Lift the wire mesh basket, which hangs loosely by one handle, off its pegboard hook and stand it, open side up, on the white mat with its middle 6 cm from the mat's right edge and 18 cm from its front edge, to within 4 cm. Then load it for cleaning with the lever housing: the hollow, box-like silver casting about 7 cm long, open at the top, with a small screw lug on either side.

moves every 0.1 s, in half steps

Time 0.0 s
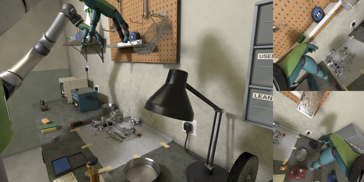C513 R476490394500600499593500536096t515488623i521606624m504606625r487607622l472604602e427490319 L436489498500600500407500464096t515512623i521394624m504394625r487393622l472396602e349489520

hold
E500509
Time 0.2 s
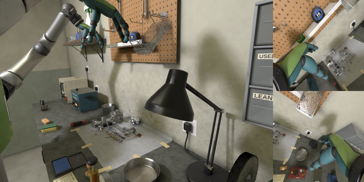C513 R476490394500600499593500536096t515488623i521606624m504606625r487607622l472604602e427490319 L436489498500600500407500464096t515512623i521394624m504394625r487393622l472396602e349489520

E501529
E502549
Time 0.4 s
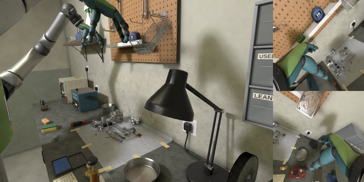C513 R476490394500600499593500536096t515488623i521606624m504606625r487607622l472604602e427490319 L436489498500600500407500464096t515512623i521394624m504394625r487393622l472396602e349489520

E502554
E502540
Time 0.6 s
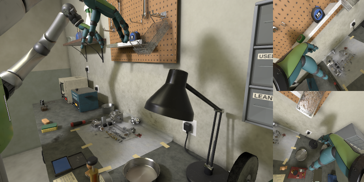C513 R476490394500600499593500536096t515488623i521606624m504606625r487607622l472604602e427490319 L436489498500600500407500464096t515512623i521394624m504394625r487393622l472396602e349489520

hold
hold
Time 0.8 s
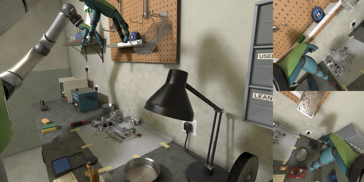C513 R476490394500600499593500536096t515488623i521606624m504606625r487607622l472604602e427490319 L436489498500600500407500464096t515512623i521394624m504394625r487393622l472396602e349489520

hold
hold
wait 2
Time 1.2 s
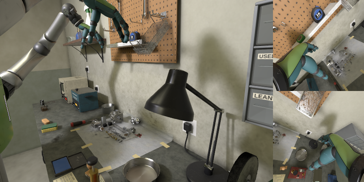C513 R476490394500600499593500536096t515488623i521606624m504606625r487607622l472604602e427490319 L436489498500600500407500464096t515512623i521394624m504394625r487393622l472396602e349489520

R501498507502498496500t500502501i500498501m500497500r500497500l500498501
R504496517504498491500t500508501i500492501m500492500r500492500l500494503
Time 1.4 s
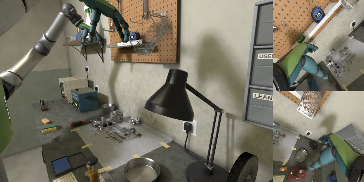C513 R477489395502600500593498537096t515489623i521604625m504605625r487605622l472603603e427490319 L436489498500600500407500464096t515512623i521394624m504394625r487393622l472396602e349489520

R505496528509496484500t500511501i500489501m500488500r500488500l500492504
R510494539514494478500t500512500i500487500m500488500r500488500
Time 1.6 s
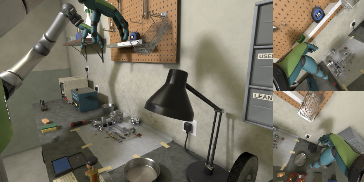C513 R477489398509600504592490538084t515497624i521596626m504597625r488597622l472598606e427490319 L436489498500600500407500464096t515512623i521394624m504394625r487393622l472396602e349489520

R511492546516494472500t500512500i500489500m500488500r500488500l501495502
R511490550515494469500t500512500i500489500m500488500r500488500l501493503
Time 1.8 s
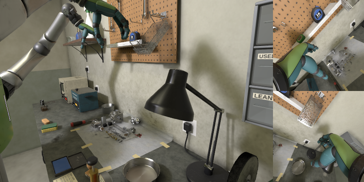C513 R479488404519598511589478539070t515504624i521588625m504589625r488589622l472595607e428491319 L436489498500600500407500464096t515512623i521394624m504394625r487393622l472396602e349489520

R511490550515492469500t500507500i500489500m500488500r500489500l500488503
R511492550517492470500t500506500i500496500m500495500r500495500
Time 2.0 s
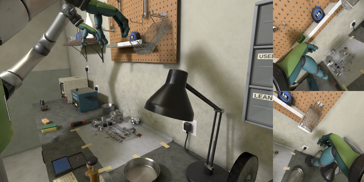C513 R481486410530594517585466541057t515509624i521582625m504582625r488582622l472587609e429492319 L436489498500600500407500464096t515512623i521394624m504394625r487393622l472396602e349489520

R512492549517492470500t500504500i500496500m500496500r500496500e505508498
R512492549516492472500t500504500l500497500
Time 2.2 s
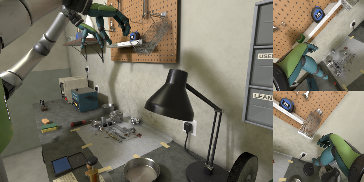C513 R482486414537590522581457540055t515511624i521581626m504581625r488582622l472584610e429493319 L436489498500600500407500464096t515512623i521394624m504394625r487393622l472396602e349489520

R511492550517492470500t500507500i500495500m500497500
R513494551517492470500t500501500i500499500m500499500l500499500
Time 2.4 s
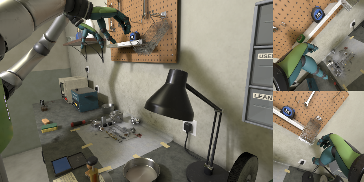C513 R484484420546584529574446540050t515514624i521579626m504580625r488580622l472582610e431494319 L436489498500600500407500464096t515512623i521394624m504394625r487393622l472396602e349489520

R514494549515492469500t500501500
R512494549514494471500t500499500
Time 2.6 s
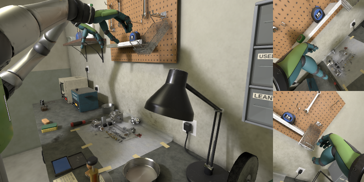C513 R486483427557574536564433538049t515515624i521579626m504579625r488580622l472582610e432496320 L436489498500600500407500464096t515512623i521394624m504394625r487393622l472396602e349489520

R510494548516494472500
R512496544515492476500e513514514
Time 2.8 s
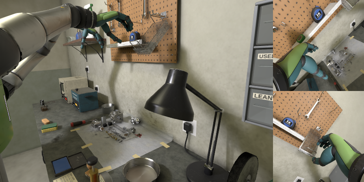C513 R487482433563566542555425535049t515515624i521579626m504579625r488580622l472582610e434498322 L436489498500600500407500464096t515512623i521394624m504394625r487393622l472396602e349489520

R509498530510494480500
R505498519507496488500
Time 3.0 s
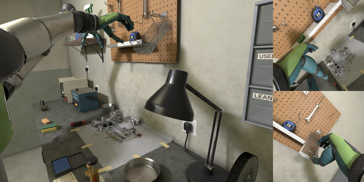C513 R488482436566560545550420534049t515515624i521579626m504579625r488580622l472582610e435499324 L436489498500600500407500464096t515512623i521394624m504394625r487393622l472396602e349489520

R501498509
R501500503501500498500
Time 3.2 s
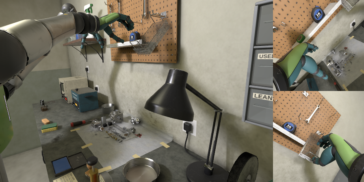C513 R488482437566559546549419533049t515515624i521579626m504579625r488580622l472582610e436500324 L436489498500600500407500464096t515512623i521394624m504394625r487393622l472396602e349489520

hold
hold
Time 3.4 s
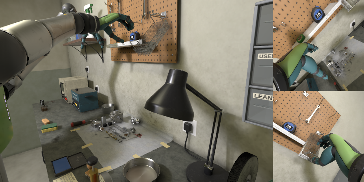C513 R488482437566559546548419533049t515515624i521579626m504579625r488580622l472582610e436500324 L436489498500600500407500464096t515512623i521394624m504394625r487393622l472396602e349489520

R505506504t500503500i500497500m500497500r500497500l500499500
R512514507t500508500i500491500m500491500r500492500l500493500
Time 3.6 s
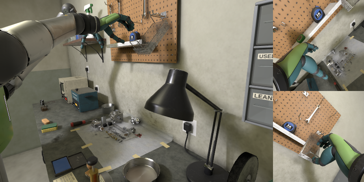C513 R489482437566559546548419533046t515516624i521577626m504578625r488578622l472581610e436500325 L436489498500600500407500464096t515512623i521394624m504394625r487393622l472396602e349489520

R520526515500502500500t500512500i500488500m500488500r500488500l500490500
R526534520497502501500t500511500i500488500m500488500r500488500l500490500
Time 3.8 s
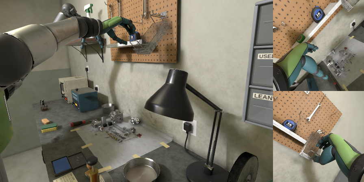C513 R492486439567559545549419533031t515524624i521569626m504569626r488570622l472574610e437502326 L436489498500600500407500464096t515512623i521394624m504394625r487393622l472396602e349489520

R533540525497502501500t500509500i500494500m500495500r500495500l500490500
R536542524t500503500i500496500m500496500r500495500l500495500e514514523
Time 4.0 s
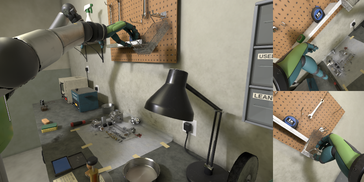C513 R495490442567560545549420534022t515529624i521565626m504566625r488567622l472568610e439503328 L436489498500600500407500464096t515512623i521394624m504394625r487393622l472396602e349489520

R530540521500502500500i500499500m500499500l501496500
R525532517t500504499i500495499m500497499
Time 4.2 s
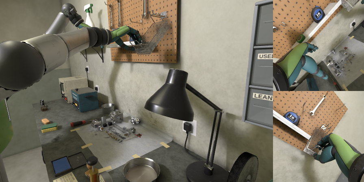C513 R498494444567560544550420533020t515529624i521564626m504564625r488564622l472567610e440505331 L436489498500600500407500464096t515512623i521394624m504394625r487393622l472396602e349489520

R520526515t500501500i500499500m500499500
R517522511t500504499i500497499m500498499
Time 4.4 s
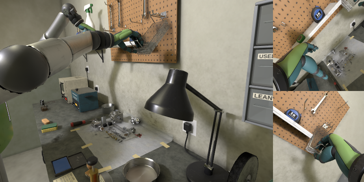C513 R501497446567560544549420533017t515531624i521562625m504563625r488564622l473566610e441507332 L436489498500600500407500464096t515512623i521394624m504394625r487393622l472396602e349489520

R512514507t500499500i500502500m500500501
R507508503
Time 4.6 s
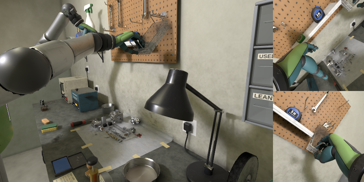C513 R502498446567560544549420533016t515531624i521562625m504563625r488563622l473566610e442508333 L436489498500600500407500464096t515512623i521394624m504394625r487393622l472396602e349489520

hold
R500502500m500500499
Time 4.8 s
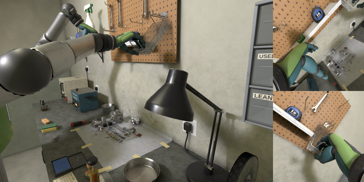C513 R502499446567560544549420533018t515530624i521564625m504563625r488563622l473566610e442508334 L436489498500600500407500464096t515512623i521394624m504394625r487393622l472396602e349489520

Rm500500499
hold
Rt500501500i500498500m500497500r500497500l500496500
Rt500504500i500496500m500496500r500495500l500494500
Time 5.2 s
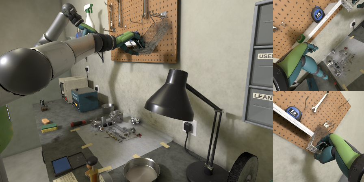C513 R502499446567560544549420533018t515530624i521563625m504563625r488563622l473565610e442508333 L436489498500600500407500464096t515512623i521394624m504394625r487393622l472396602e349489520

Ri500496500m500496500r500494500l500494500
Ri500496500m500495500r500494500l500494499
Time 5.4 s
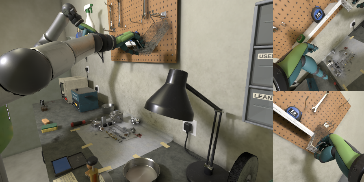C513 R502499446567560544549420533012t515533624i521560625m504560625r488559622l473561610e442508333 L436489498500600500407500464096t515512623i521394624m504394625r487393622l472396602e349489520

Rt500503500i500496500m500496500r500494500l500494499
Rt500503500i500496500m500495500r500494500l500497500
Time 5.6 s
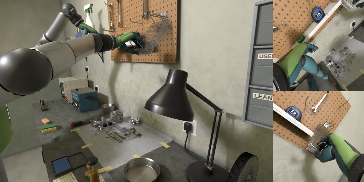C513 R502499446567560544549420533008t515534624i521558625m504557625r488555622l472558609e442508333 L436489498500600500407500464096t515512623i521394624m504394625r487393622l472396602e349489520

Rt500503500i500495500m500495500l500501500
Rt500503500i500495500m500495500l500501500
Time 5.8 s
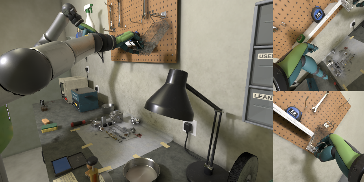C513 R502499446567560544549420533004t515536624i521556625m504554625r487553622l473557609e442508333 L436489498500600500407500464096t515512623i521394624m504394625r487393622l472396602e349489520

Rt500503500i500495500r500499499
Rt499504501m500500499
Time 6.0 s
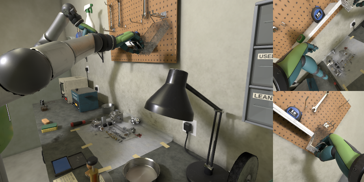C513 R502499446567560544549420533001t516537624i521553626m504553626r487553622l473558609e442508333 L436489498500600500407500464096t515512623i521394624m504394625r487393622l472396602e349489520

Rt500501500i500499499m500499499r500498499
Rt500504498i500497498m500498499r500499499
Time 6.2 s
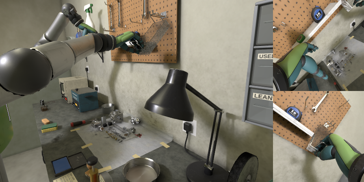C513 R502499446567560544549420533000t515538625i521553626m504553625r487553622l473558609e442508333 L436489498500600500407500464096t515512623i521394624m504394625r487393622l472396602e349489520

Rt501508497i499495498m500496499
hold
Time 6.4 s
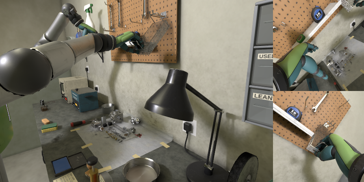C513 R502499446567560544549420533000t515538624i521552625m504552625r487553621l473558609e442508333 L436489498500600500407500464096t515512623i521394624m504394625r487393622l472396602e349489520

hold
R500498500497500501500
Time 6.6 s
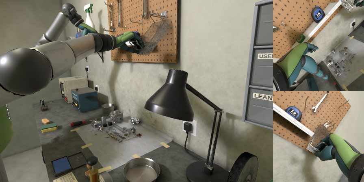C513 R502499446567560544549420533000t515539624i520552625m504552625r487553621l473558609e442508333 L436489498500600500407500464096t515512623i521394624m504394625r487393622l472396602e349489520

R498496499497500503500
R490486494495500507500i500495498
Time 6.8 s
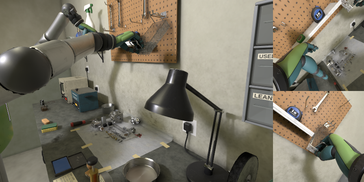C513 R502499446567561543550420534000t515539624i520552625m504552625r487553621l473558609e442507334 L436489498500600500407500464096t515512623i521394624m504394625r487393622l472396602e349489520

R483474489491498511500
R475458483486498518500
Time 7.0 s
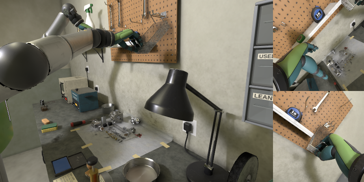C513 R500497445565564542552423536000t515539624i521552625m504552625r487552621l473558609e441504333 L436489498500600500407500464096t515512623i521394624m504394625r487393622l472396602e349489520

R468450478484496523500e470444498
R465444479481496525500e471444503
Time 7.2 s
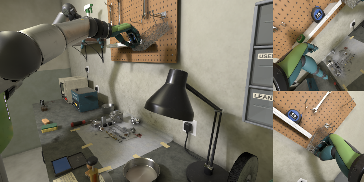C513 R496491442557573538559432543000t515538624i521552625m504551625r487552621l473558609e437498333 L436489498500600500407500464096t515512623i521394624m504394625r487393622l472396602e349489520

R469442481482496523500e474452515
R472444484482496523500e478460521
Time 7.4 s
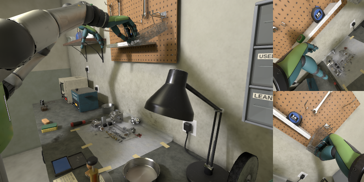C513 R493485440550580533564440548000t515538624i521552625m504551625r487552621l473558609e435493334 L436489498500600500407500464096t515512623i521394624m504394625r487393622l472396602e349489520

R476448485484496522500e482466527
R482460490489496515500e485474524
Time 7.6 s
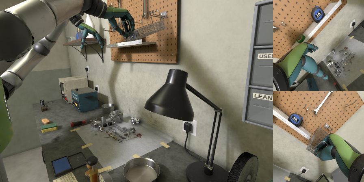C513 R490480438542586528568449552000t515538624i521552625m504551625r487552621l473558609e432489337 L436489498500600500407500464096t515512623i521394624m504394625r487393622l472396602e349489520

R487474495492498508500
R495488496
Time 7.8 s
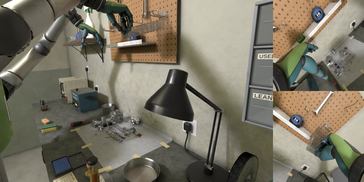C513 R488477437539588526570453555000t515538624i521552625m504551625r487552621l473558609e431487339 L436489498500600500407500464096t515512623i521394624m504394625r487393622l472396602e349489520

R498496499500500500500
hold
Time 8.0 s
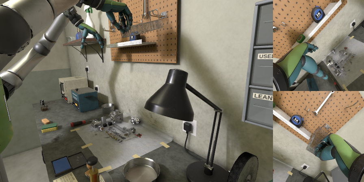C513 R488476437538589526570454555000t515538624i521552625m504551625r487552621l473558609e431487339 L436489498500600500407500464096t515512623i521394624m504394625r487393622l472396602e349489520

hold
R500496496
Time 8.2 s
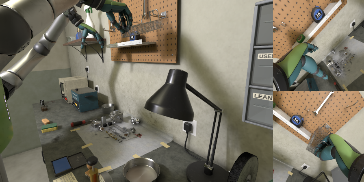C513 R488477437538589526570454555000t515538624i521552625m504551625r487552621l473558609e431487339 L436489498500600500407500464096t515512623i521394624m504394625r487393622l472396602e349489520

R494492489
R483490478
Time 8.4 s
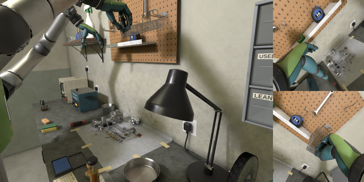C513 R488476436538589526570454555000t515538624i521552625m504551625r487552621l473558609e431487338 L436489498500600500407500464096t515512623i521394624m504394625r487393622l472396602e349489520

R471490471
R456496464
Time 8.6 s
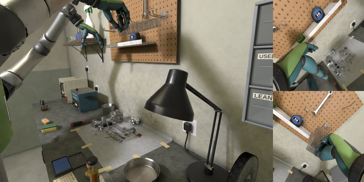C513 R485475433539589526570454555000t515538624i521552625m504551625r487552621l473558609e430487335 L436489498500600500407500464096t515512623i521394624m504394625r487393622l472396602e349489520

R445506460
R445526462499500502500e487508443
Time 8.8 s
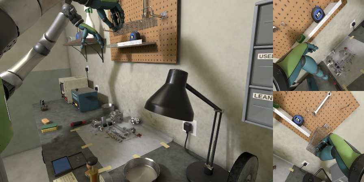C513 R480475430539588526570453555000t515538624i521552625m504551625r487552621l473558609e429487329 L436489498500600500407500464096t515512623i521394624m504394625r487393622l472396602e349489520

R454550470t500509497i500496499m500498500e492514447
R470576483498500504500e502526455
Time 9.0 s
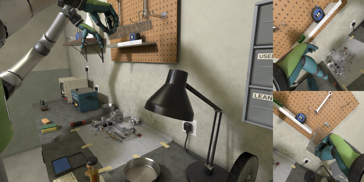C513 R474479426538589526570454555000t515538624i521552625m504551625r487552621l473558609e428489323 L436489498500600500407500464096t515512623i521394624m504394625r487393622l472396602e349489520

R489594495498498504500e511534468
R499606502498498506500e515536476
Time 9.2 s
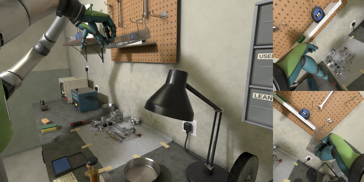C513 R472491424537589525570455555000t515538624i521552626m504551626r487552621l473558609e429493319 L436489498500600500407500464096t515512623i521394624m504394625r487393622l472396602e349489520

R501606503498500506500
R501606503498500506500
